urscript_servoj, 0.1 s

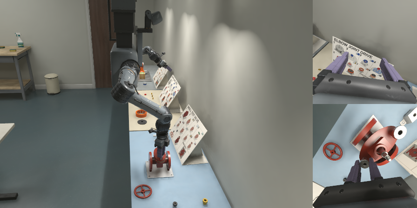R joints 65 100 -103 120 -55 -13 138, 227 -501 966, 0 0 -100, 55 83 0, 27. L joints -44 55 63 133 -68 -34 -72, 393 546 1209, 72 26 -64, 34 -94 0, 94. Torso joints 567. Base. Camera 71 -1687 1856, 9 90 -42, 100 -8 3
servoj([1.1417, 1.7485, -1.7925, 2.0887, -0.9647, -0.2317, 2.4147]) # right
rq_move(183) # right
servoj([-0.7658, 0.9612, 1.0964, 2.3248, -1.1930, -0.5847, -1.2555]) # left
rq_move(0) # left
set_torso([0.567])
set_base([0.000, 0.000, 0.0000])

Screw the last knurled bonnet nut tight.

servoj([1.1414, 1.7484, -1.7922, 2.0886, -0.9646, -0.2316, 2.4250]) # right
rq_move(156) # right
